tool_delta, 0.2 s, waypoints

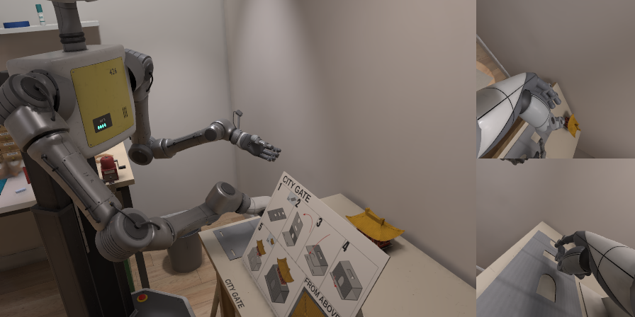R 71 698 1042, 32 94 11, 89 -34 31, 0, tips 27 85 102, 31 119 131, 5 43 70, -11 40 63. L 99 528 1286, 64 -2 -77, -56 -70 -44, 27, tips 15 -29 134, 25 -72 135, 7 -72 135, -11 -73 131. Base. Camera 722, -3 40 92, 100 7 0

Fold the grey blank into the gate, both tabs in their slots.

R500500500499500500500t500500500i500499500m500499499r500500500 L477470493504509440501t500500500i500500500m500500500 B500500500
